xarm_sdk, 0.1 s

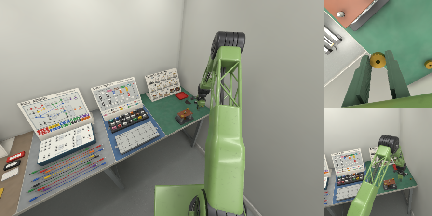R 864 -178 94, 0 0 -100, 100 5 0, 25. Base. Head -1 44. Camera 22 193 919, 72 -1 -69, -2 -100 0
arm.set_servo_cartesian([863.8, -178.3, 94.3, 179.8, 0.1, 93.0])
arm.set_gripper_position(201)
base.move(0.0, 0.0, 0.0)
head.move(-1.2, 43.5)

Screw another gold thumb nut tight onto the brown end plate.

arm.set_servo_cartesian([856.1, -162.2, 101.3, 179.8, 0.1, 111.5])
arm.set_gripper_position(139)
head.move(-1.3, 43.6)
